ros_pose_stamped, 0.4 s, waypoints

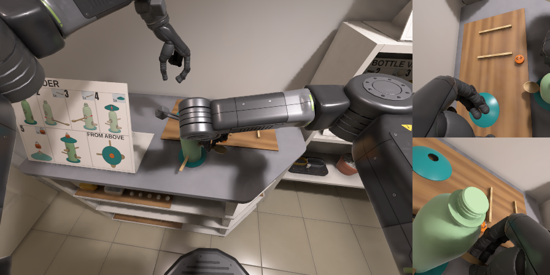R 467 3 98, -4 0 -100, 92 -38 -3, 7, tips 15 36 125, 24 57 126, 7 58 126, -10 42 57, -22 41 53. L 610 124 259, -16 30 -94, -44 83 34, 28, tips 15 -25 125, 23 -68 125, 7 -69 126, -10 -40 66, -21 -39 60. Base. Camera 143 3 507, 66 2 -75, 3 -100 0
right_pose: {position: {x: 0.4667, y: 0.0030, z: 0.0983}, orientation: {x: -0.831, y: -0.556, z: 0.017, w: 0.009}}
right_gripper: {position: 0.0067}
right_thumb: {thumb_x: 0.0153, thumb_y: 0.0358, thumb_z: 0.1250}
right_index: {index_x: 0.0242, index_y: 0.0571, index_z: 0.1259}
right_middle: {middle_x: 0.0065, middle_y: 0.0578, middle_z: 0.1260}
right_ring: {ring_x: -0.0099, ring_y: 0.0420, ring_z: 0.0574}
right_little: {little_x: -0.0217, little_y: 0.0407, little_z: 0.0526}
left_pose: {position: {x: 0.6099, y: 0.1239, z: 0.2587}, orientation: {x: 0.237, y: -0.956, z: -0.167, w: 0.043}}
left_gripper: {position: 0.0284}
left_thumb: {thumb_x: 0.0149, thumb_y: -0.0249, thumb_z: 0.1248}
left_index: {index_x: 0.0233, index_y: -0.0681, index_z: 0.1252}
left_middle: {middle_x: 0.0065, middle_y: -0.0687, middle_z: 0.1256}
left_ring: {ring_x: -0.0099, ring_y: -0.0405, ring_z: 0.0658}
left_little: {little_x: -0.0212, little_y: -0.0386, little_z: 0.0598}
base: {forward: 0.0000, left: 0.0000, turn_left: 0.000}

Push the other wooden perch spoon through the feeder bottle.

right_pose: {position: {x: 0.4666, y: 0.0028, z: 0.0984}, orientation: {x: -0.831, y: -0.556, z: 0.017, w: 0.009}}
right_gripper: {position: 0.0128}
right_thumb: {thumb_x: 0.0151, thumb_y: 0.0330, thumb_z: 0.1253}
right_index: {index_x: 0.0243, index_y: 0.0609, index_z: 0.1259}
right_middle: {middle_x: 0.0068, middle_y: 0.0617, middle_z: 0.1261}
right_ring: {ring_x: -0.0100, ring_y: 0.0413, ring_z: 0.0577}
right_little: {little_x: -0.0214, little_y: 0.0407, little_z: 0.0526}
left_pose: {position: {x: 0.6097, y: 0.1238, z: 0.2588}, orientation: {x: 0.237, y: -0.956, z: -0.167, w: 0.043}}
left_thumb: {thumb_x: 0.0150, thumb_y: -0.0249, thumb_z: 0.1248}
left_index: {index_x: 0.0233, index_y: -0.0678, index_z: 0.1252}
left_middle: {middle_x: 0.0065, middle_y: -0.0688, middle_z: 0.1256}
left_ring: {ring_x: -0.0100, ring_y: -0.0405, ring_z: 0.0653}
left_little: {little_x: -0.0209, little_y: -0.0387, little_z: 0.0599}
